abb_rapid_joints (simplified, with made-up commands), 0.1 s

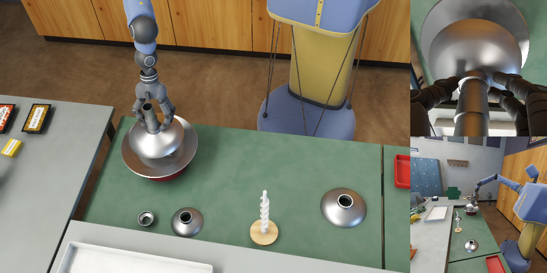R joints 116 45 -124 102 -55 4 36, 867 -285 240, 29 14 -95, -36 93 2, 51, tips 0 -44 176, 15 32 177, -15 26 179. Torso joints 654. Base. Camera 1594 496 1560, -46 -36 -81, -50 86 -10
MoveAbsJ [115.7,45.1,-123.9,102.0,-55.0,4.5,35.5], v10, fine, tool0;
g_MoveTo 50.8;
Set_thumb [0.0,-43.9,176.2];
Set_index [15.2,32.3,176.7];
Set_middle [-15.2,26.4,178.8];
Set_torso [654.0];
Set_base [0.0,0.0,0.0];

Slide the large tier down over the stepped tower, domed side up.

MoveAbsJ [115.3,45.0,-123.9,101.9,-54.8,4.2,35.4], v30, fine, tool0;
g_MoveTo 35.7;
Set_thumb [0.0,-18.7,170.7];
Set_index [15.2,33.6,177.3];
Set_middle [-15.2,-10.6,160.5];
